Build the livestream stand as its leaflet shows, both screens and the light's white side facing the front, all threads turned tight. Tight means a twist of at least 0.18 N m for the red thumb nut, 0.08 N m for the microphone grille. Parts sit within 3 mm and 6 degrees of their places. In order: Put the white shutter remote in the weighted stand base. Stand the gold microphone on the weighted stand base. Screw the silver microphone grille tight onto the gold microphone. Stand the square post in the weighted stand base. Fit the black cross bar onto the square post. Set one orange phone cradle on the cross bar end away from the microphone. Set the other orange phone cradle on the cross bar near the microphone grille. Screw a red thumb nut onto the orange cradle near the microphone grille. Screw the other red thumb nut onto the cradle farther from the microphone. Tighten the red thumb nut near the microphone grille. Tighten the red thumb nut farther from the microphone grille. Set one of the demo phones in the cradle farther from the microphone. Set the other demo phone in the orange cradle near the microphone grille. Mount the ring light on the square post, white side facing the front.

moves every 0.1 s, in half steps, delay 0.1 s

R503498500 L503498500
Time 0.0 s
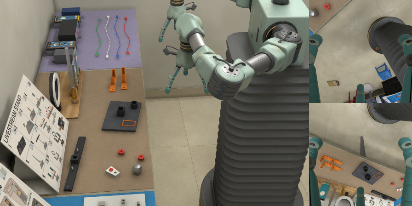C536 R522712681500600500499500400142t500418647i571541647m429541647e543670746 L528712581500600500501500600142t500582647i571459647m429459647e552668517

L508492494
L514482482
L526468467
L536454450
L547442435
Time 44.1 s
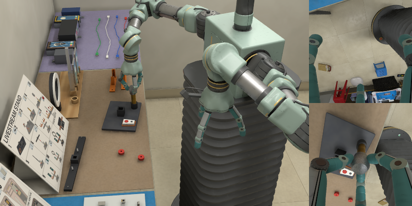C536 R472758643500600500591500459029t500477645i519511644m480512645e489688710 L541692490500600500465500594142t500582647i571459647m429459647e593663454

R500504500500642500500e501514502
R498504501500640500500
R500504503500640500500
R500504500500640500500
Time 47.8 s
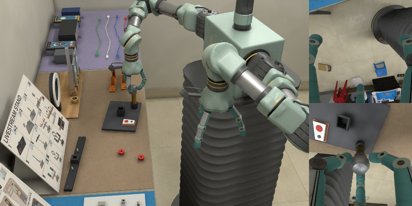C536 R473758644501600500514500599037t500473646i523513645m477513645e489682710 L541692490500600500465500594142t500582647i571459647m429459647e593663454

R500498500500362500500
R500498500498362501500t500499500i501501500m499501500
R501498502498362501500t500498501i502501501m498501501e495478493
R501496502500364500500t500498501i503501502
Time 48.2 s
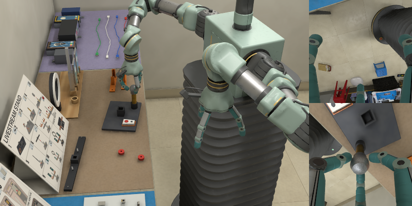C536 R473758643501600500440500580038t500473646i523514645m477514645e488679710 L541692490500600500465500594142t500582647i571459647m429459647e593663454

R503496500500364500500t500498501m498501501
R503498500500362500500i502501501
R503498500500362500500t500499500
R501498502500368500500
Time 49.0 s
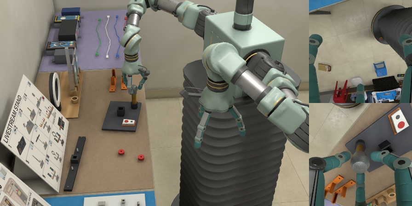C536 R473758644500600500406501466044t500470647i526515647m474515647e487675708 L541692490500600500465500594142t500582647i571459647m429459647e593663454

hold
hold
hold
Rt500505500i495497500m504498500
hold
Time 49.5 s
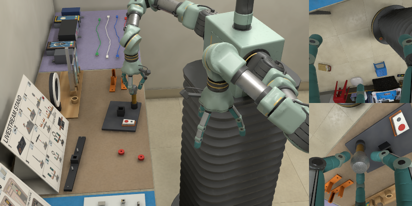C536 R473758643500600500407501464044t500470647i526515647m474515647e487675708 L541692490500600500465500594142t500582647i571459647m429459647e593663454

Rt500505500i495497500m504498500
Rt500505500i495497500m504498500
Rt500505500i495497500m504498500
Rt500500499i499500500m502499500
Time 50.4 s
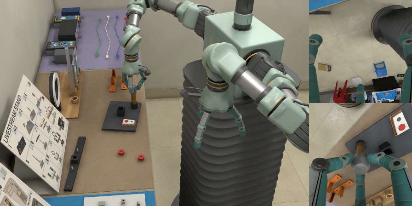C536 R473758644501600500406501465029t500478646i519511646m480512646e487675708 L541692490500600500465500594142t500582647i571459647m429459647e593663454

R498504497
R497506495500524500500
R497506495500566500500t500516493i480488489m520489490
R498504497500604500500t500518492i478487487m522487488
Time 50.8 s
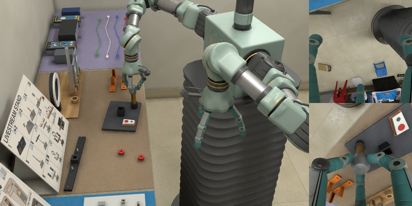C536 R473758643501600501405501470030t500477646i519511646m480512646e486675707 L541692490500600500465500594142t500582647i571459647m429459647e593663454

R497504500498628501500t500520490i475485485m524486486e501514502
R498504501498636501500t500521490i474485484m525485485
R498504501500640503500
R500504500500640500500m525486485
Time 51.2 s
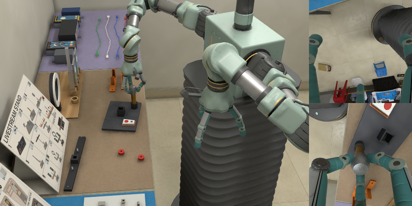C536 R472759643501600500407501538029t500478646i519511646m480511645e487678708 L541692490500600500465500594142t500582647i571459647m429459647e593663454

R500504500500642500500
R498504501500642500500
R498504501500642503500
R500504500500640503500
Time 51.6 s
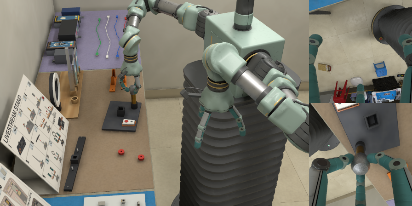C536 R472759643501600500461500592029t500478646i519511646m480512645e487681709 L541692490500600500465500594142t500582647i571459647m429459647e593663454

R500504500500640503500
R500504500500640500500e500514500
R500504500500642500500
R500504500500642500500
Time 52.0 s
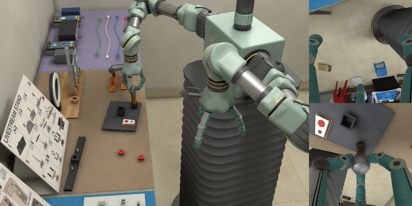C536 R472759643501600500538499593029t500478646i519511646m480512645e488684709 L541692490500600500465500594142t500582647i571459647m429459647e593663454

R500504500501642502500
R500504500500640503500
R501504502500640503500
R500504500498640501500m524484486
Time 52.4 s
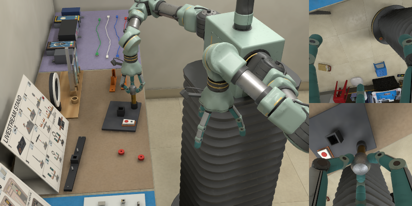C536 R472759643501600500592499539029t500478646i520511646m481512645e488686710 L541692490500600500465500594142t500582647i571459647m429459647e593663454

R500504500498642501500e502516499
R500504500500642500500
R500502500500640500500
R500502500500640500500
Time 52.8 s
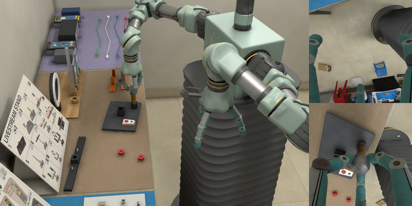C536 R472759643501600500592499462029t500478646i519511646m480512645e489689710 L541692490500600500465500594142t500582647i571459647m429459647e593663454

R500504500498640501500
R500504500500642503500e502514499
R500504500501642502500
R500502500500640500500
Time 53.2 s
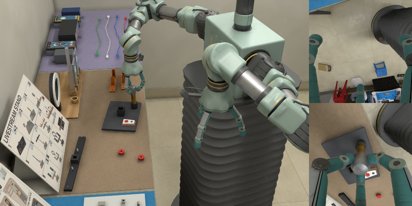C536 R472759643500600500538500408029t500478646i519511646m480512646e490691710 L541692490500600500465500594142t500582647i571459647m429459647e593663454

R500504500500640500500
R498504501498618501500
R498502501498576501500
hold
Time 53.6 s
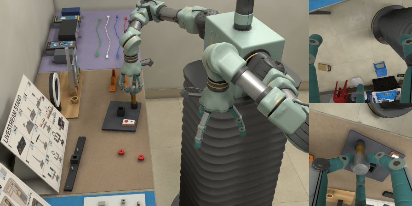C536 R472759643501600500467501405029t500478646i519511646m480512646e490694711 L541692490500600500465500594142t500582647i571459647m429459647e593663454

hold
hold
hold
R502498503t500516493i480489489m519488490
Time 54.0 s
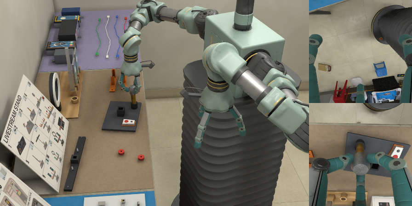C536 R472759643501600500459500409029t500478646i519511646m480512646e490694711 L541692490500600500465500594142t500582647i571459647m429459647e593663454

R506496505t500506498i493496497m507496497
Rt500499500i501500500m499500500
R505496504500494500500t500498500i502501500m499501500
R504496502500458500500t500497500i502501500m498501500
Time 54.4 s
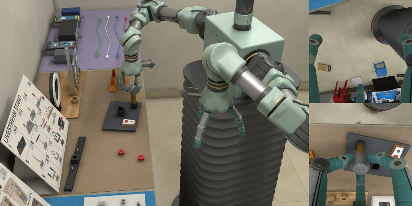C536 R473758643501600500459500409034t500476646i521512646m478513646e491694711 L541692490500600500465500594142t500582647i571459647m429459647e593663454

R503496500500416500500t500496500i503501500m497502500
R501498502498384501500t500496500i504502500m496502500
R501498502498370501500t500497500m497501500e495482496
R501498502500366500500t500498500
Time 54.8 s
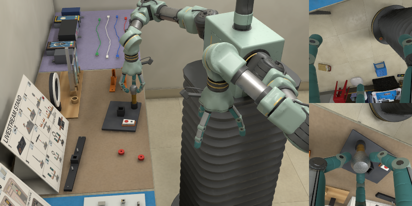C536 R473758644501600500512500401042t500471646i525514646m475515646e491692711 L541692490500600500465500594142t500582647i571459647m429459647e593663454

R503498500500364500500i501501500
R503498500500362500500
R503498500498362501500
R501498502498362501500
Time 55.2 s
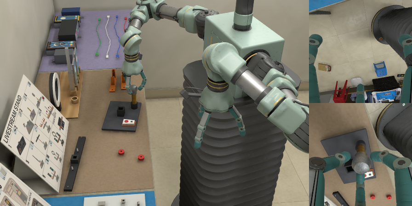C536 R473758643501600500578499437044t500470646i526515647m474515646e490689711 L541692490500600500465500594142t500582647i571459647m429459647e593663454

R501496502498364501500e495480496
R501498502500364500500
R503496500501364502500
R502498499500362500500
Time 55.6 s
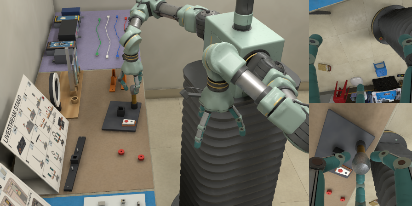C536 R473758644501600500600499509044t500470646i526515647m474515646e490686711 L541692490500600500465500594142t500582647i571459647m429459647e593663454

R503498500500362500500
R503498500500364500500
R501498502498364501500
R503498500498364501500
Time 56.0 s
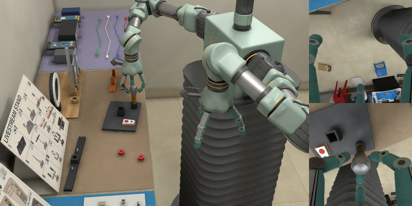C536 R473758644500600500565500576044t500470646i526515647m474515646e489685711 L541692490500600500465500594142t500582647i571459647m429459647e593663454

R501498502500362500500e494482495 Le497500500
R503498500500362500500
R500496500500362500500
R502498499500364500500
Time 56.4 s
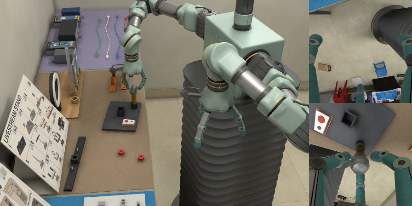C536 R473758644500600500493500600044t500470646i526515647m474515646e489682710 L541692490500600500465500594142t500582647i571459647m429459647e593663454

R501498502500364500500
R503498500500364500500e494480495 Le496500501
R501496502500364500500
R503498500500362500500
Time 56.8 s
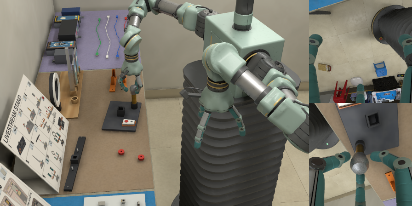C536 R473758643500600500426500567044t500470646i526515647m474515646e488679709 L541692490500600500465500594142t500582647i571459647m429459647e593664454

R503498500500362500500
R503498500500362500500
R501496502500370500500
R501498502500406500500
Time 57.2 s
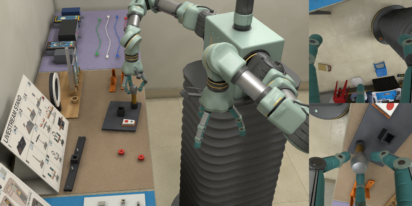C536 R473758644500600500400500496044t500470646i526515647m474515646e487677709 L541692490500600500465500594142t500582647i571459647m429459647e593664454

hold
hold
hold
hold
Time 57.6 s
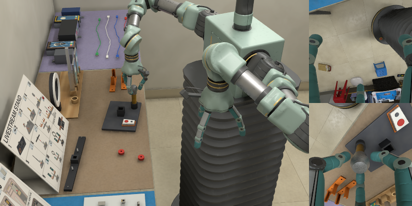C536 R473758644500600500403500474044t500470646i526515647m474515646e487676709 L541692490500600500465500594142t500582647i571459647m429459647e593664454

hold
Rt500505500i496498500m504498500
hold
Rt500505500i496498500m504498500
Rt500505500i496497500m504498500
Rt500505500i496497500m504498500
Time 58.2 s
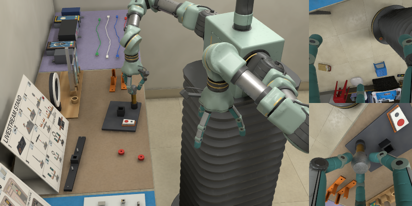C536 R473758644500600500403500474035t500475647i522513647m478513646e487676709 L541692490500600500465500594142t500582647i571459647m429459647e593664454

Rt500499500i500499500m504498500
Rt500507497i490494495m509495496
Rt500516493i480488489m518489490
Rt500517492i479488488m518489489
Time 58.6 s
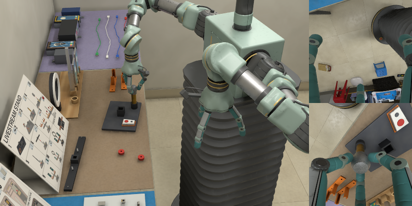C536 R473758644500600500403500474031t500477647i521512646m481511646e487676709 L541692490500600500465500594142t500582647i571459647m429459647e593664454

Rt500516493i481489490m517490491
R502498499
R499504496
R497506495500524500500
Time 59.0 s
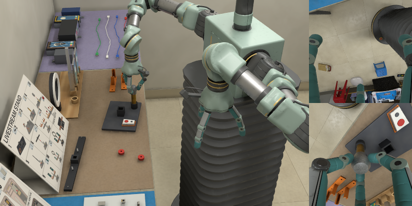C536 R473759643500600500403500474030t500477646i521512646m481511646e487677708 L541692490500600500465500594142t500582647i571459647m429459647e593664454

R497506495500568500500e491508491
R497504500500610500500t500517492i479487488m519490489
R498504501500636500500t500519491i476486486m522488488
R498504501500644500500t500521490i474484484m524487486
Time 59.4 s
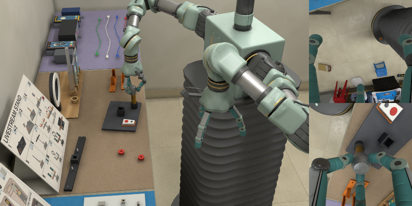C536 R472759643501600501402500522029t500478646i521512646m481510645e487678708 L541692490500600500465500594142t500582647i571459647m429459647e593664454

R498504501498648501500
R498504501498648501500e503518505
R498504501500650500500
R500504500500650500500
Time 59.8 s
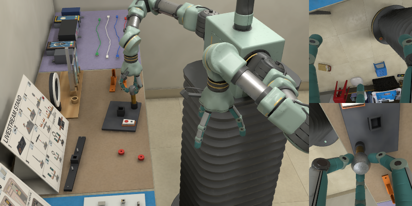C536 R472759643501600500450500586029t500478646i520512646m481510645e487681709 L541692490500600500465500594142t500582647i571459647m429459647e593663454

R500504500500650500500
R500504503501648502500
R500504503500648500500
R500504503500648500500e502512503
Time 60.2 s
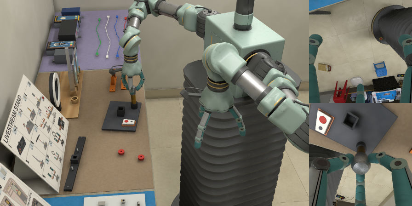C536 R472759643501600500530499595029t500478646i520512646m481511645e488684709 L541692490500600500465500594142t500582647i571459647m429459647e593663454

R500502503500650500500
R501502502500650500500
R501502502500650500500
R501502502498648501500
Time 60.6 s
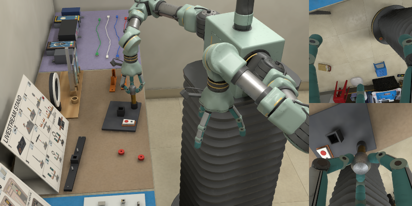C536 R472759643501600500591499542029t500478646i521512646m482511645e488686710 L541692490500600500465500594142t500582647i571459647m429459647e593664454

R501502502498648501500
R500502500500648500500
R500502500500650500500i475484485m522487487
R500502500500650500500e500516497
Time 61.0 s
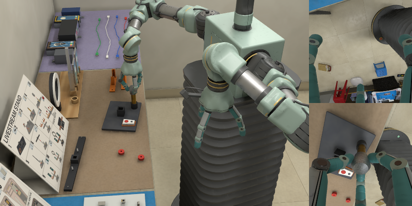C536 R472759643501600500592499462029t500478646i521512646m482511645e489689710 L541692490500600500465500594142t500582647i571459647m429459647e593664454

R500502500501650502500
R500502500501648502500
R500502500500648503500
R500502500500648503500
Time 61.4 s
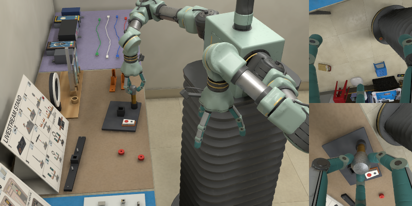C536 R472759643501600501534500406029t500478646i521511646m482511645e490692710 L541692490500600500465500594142t500582647i571459647m429459647e593663454

R500502500500650503500
R500502500498624501500e502510499
R500502500498580501500
hold
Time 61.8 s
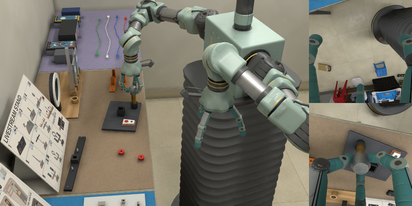C536 R472759643501600500464500407029t500478646i521511646m482511645e490694711 L541692490500600500465500594142t500582647i571459647m429459647e593663454

hold
hold
hold
R502498503t500516493i480488490m517490491
R506494505t500506498i493496498m506497498
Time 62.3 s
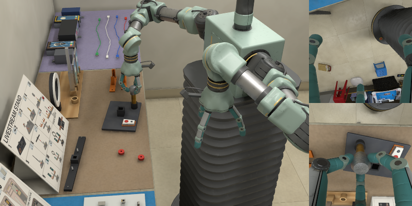C536 R472759643501600500459500409029t500478646i521511646m481511645e490694711 L541692490500600500465500594142t500582647i571459647m429459647e593663454

Rt500499500i501500500m499500500
R505496504500494500500t500498500i502500500m499501500
R504496502500458500500t500497499i502501499m498501499
R504496502500416500500t500497499i503501499m497502499
